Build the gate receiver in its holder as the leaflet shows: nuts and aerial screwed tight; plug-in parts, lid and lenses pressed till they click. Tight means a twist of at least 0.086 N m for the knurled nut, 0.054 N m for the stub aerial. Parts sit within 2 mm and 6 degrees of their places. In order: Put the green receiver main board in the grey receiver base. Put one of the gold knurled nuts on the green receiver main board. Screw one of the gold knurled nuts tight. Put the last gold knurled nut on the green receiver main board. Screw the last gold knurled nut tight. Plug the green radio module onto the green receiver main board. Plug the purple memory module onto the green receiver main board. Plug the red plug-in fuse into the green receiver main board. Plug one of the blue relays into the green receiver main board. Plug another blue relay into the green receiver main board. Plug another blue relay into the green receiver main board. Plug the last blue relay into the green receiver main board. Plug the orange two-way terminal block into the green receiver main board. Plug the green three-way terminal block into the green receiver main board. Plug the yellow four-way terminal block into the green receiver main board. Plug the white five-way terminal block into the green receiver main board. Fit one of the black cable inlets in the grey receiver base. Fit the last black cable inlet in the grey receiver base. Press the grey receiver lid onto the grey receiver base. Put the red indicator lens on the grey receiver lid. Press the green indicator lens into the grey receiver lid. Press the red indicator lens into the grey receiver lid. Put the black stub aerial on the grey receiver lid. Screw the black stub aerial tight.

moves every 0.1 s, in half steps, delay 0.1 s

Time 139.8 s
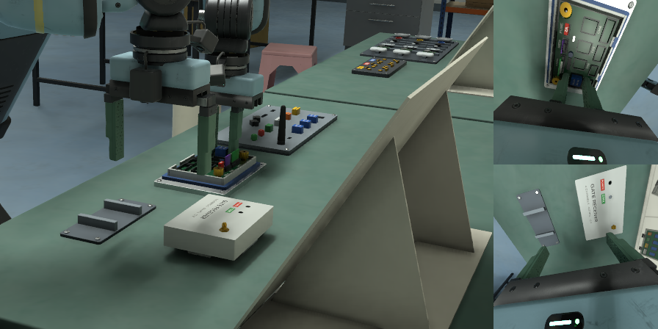C517 R478577492500600500593500463109e402525481 L496595572499600500407500537022e494528648

hold
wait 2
L500490500
L500480500
L500468500
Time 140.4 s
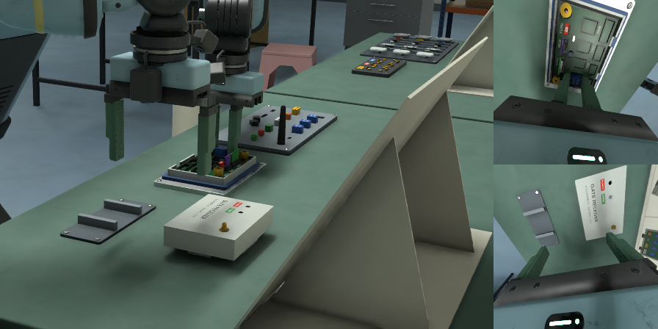C517 R478577492500600500593500463109e402525481 L496593572499600500407500537023e494527648

L502460504500500500505
L508460513
L515466526
L526470545
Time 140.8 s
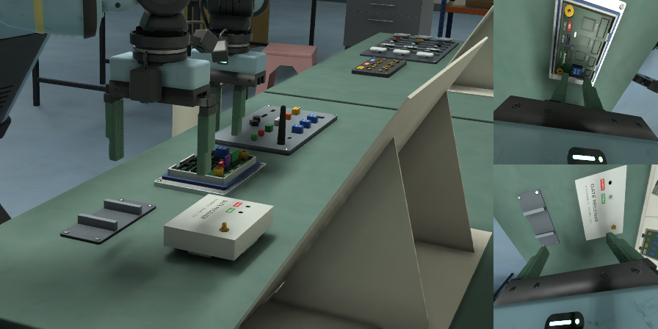C517 R478577492500600500593500463109e402525481 L498584575500600500407500537028e494523651

L534472562e505482556
L544474579e503482572
L552478592
L557486602502500500500
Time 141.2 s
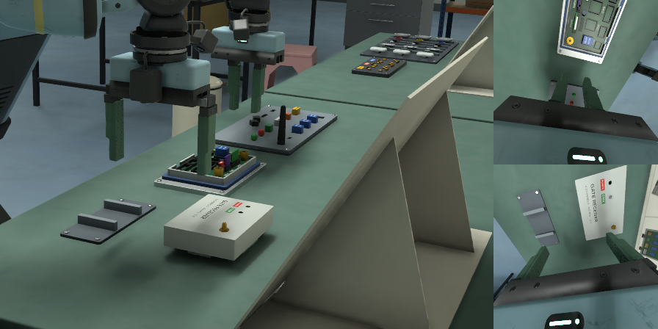C517 R478577492500600500593500463109e402526481 L507579592499600499407500537028e494520668

L558490606
L560496605
L560502605e486506578
L558510606e483506573
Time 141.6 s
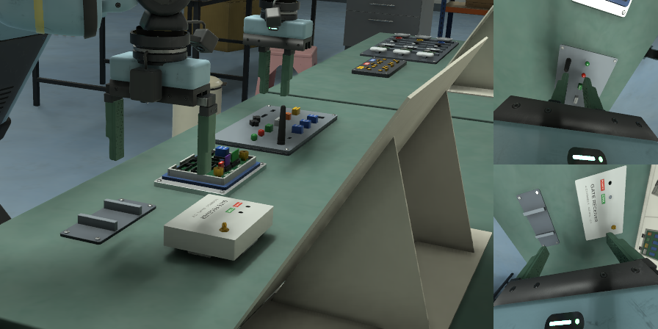C517 R478577492500600500593500463109e402525481 L520578615499600500407499537028e492521686

L557514604
L557520602
L552524596502500498500
L544530581
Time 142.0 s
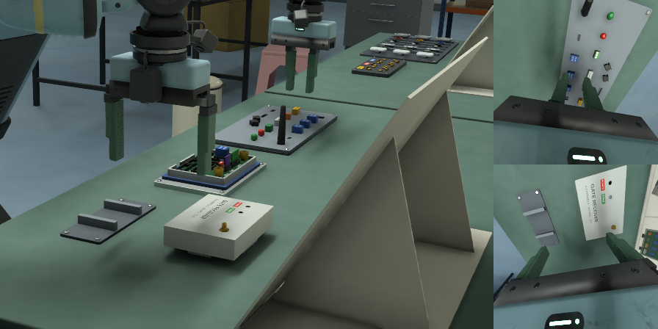C517 R478577492500600500593500463109e402525481 L532582637499600500407500537028e488525700

L536534564
L524536543
L513538525
L507532509
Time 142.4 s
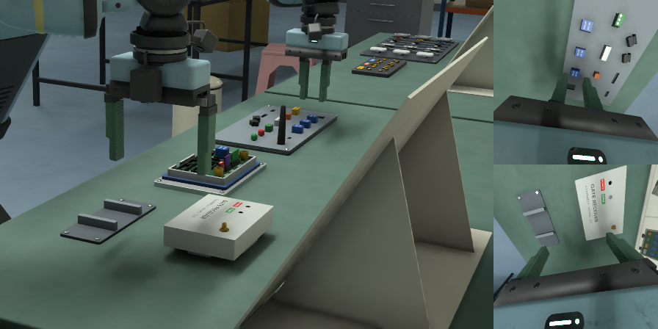C517 R478577492500600500593500463109e402525481 L537590648500600500407500537028e487529704

L502526502
L500516500
L498510500
L498506500
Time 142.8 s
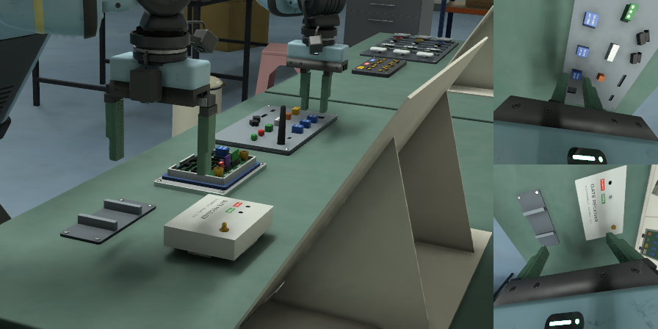C517 R478577492500600500593500463109e402525481 L538594648500600500407500537028e487531704

L500504500e502494498
hold
hold
hold
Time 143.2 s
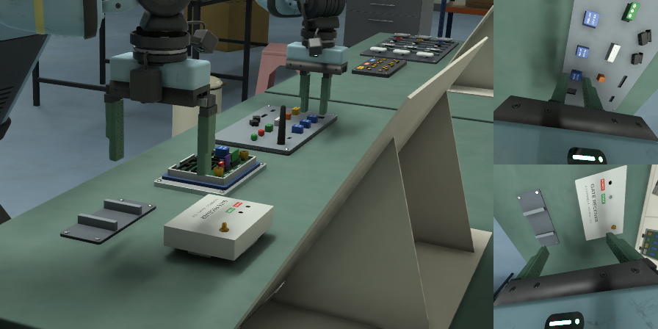C517 R478577492500600500593500463109e402525481 L538594648500600500407500537028e487530704

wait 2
L500504500
L500508500
L500508500
L500506500
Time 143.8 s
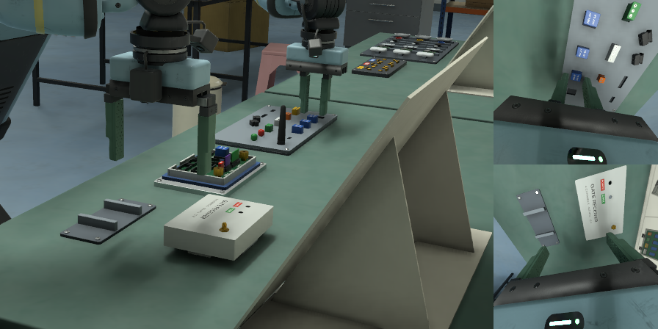C517 R478577492500600500593500463109e402525481 L538595648500600500407500537028e487531704

L500508500
L500510500
L500508500
L500506500
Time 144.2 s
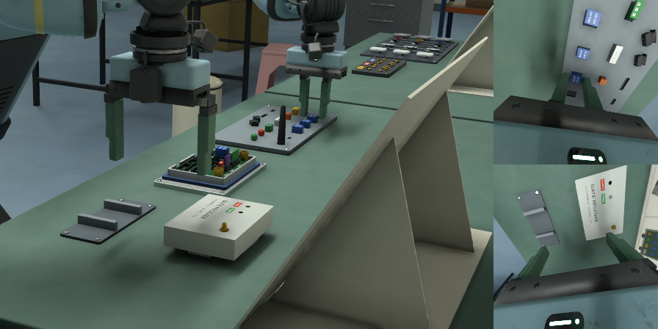C517 R478577492500600500593500463109e402525481 L538597648500600500407500537028e487531704

L500504500
L500504500
L500502500500500500472
hold
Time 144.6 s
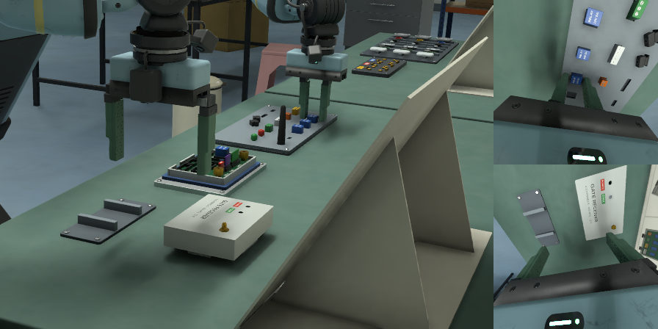C517 R478577492500600500593500463109e402525481 L538598648500600500407500537028e487532704

hold
hold
hold
hold
L500490500
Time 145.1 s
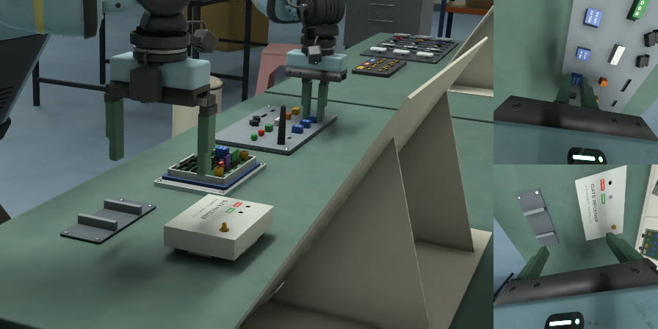C517 R478577492500600500593500463109e402525481 L538598648500600500407500537018e487532704

L500478500
L498466496
L495460491
L487454475
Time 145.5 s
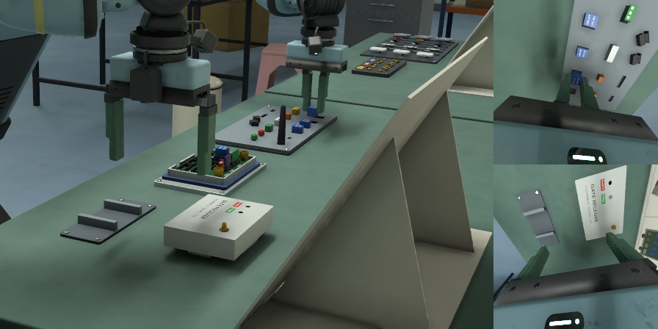C517 R478577492500600500593500463109e402525481 L537591647500600500407500537018e487530704

L479452458
L468450439
L458452425e512472464
L450458409e516470450
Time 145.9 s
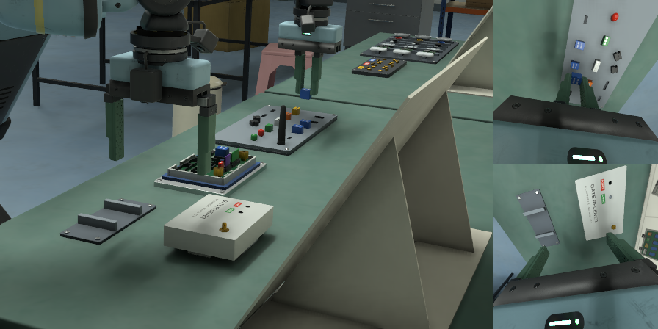C517 R478577492500600500593500463109e402525481 L530581635500600500407500537018e489525699

L447464400e517470439
L443474396
L442482394
L442494392498500502500
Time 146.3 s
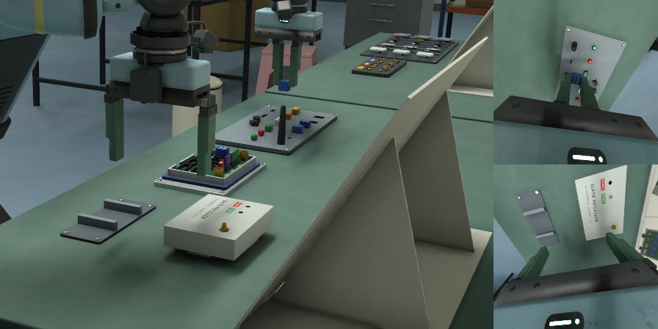C517 R478577492500600500593500463109e402525481 L518574612500600501407500537018e492519684

L442500392
L442506392e505488411
L442512392
L443518396
